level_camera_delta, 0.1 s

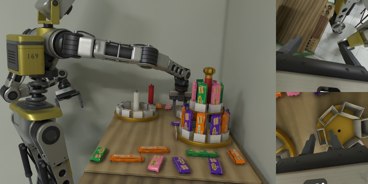R 229 398 1474, 1 97 26, 100 0 -5, 40. L -348 434 1552, 37 78 -50, -93 32 -18, 110. Base. Camera 1292, 1 20 98, 100 -4 0

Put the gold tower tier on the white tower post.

R499508500500500500500 B500500500
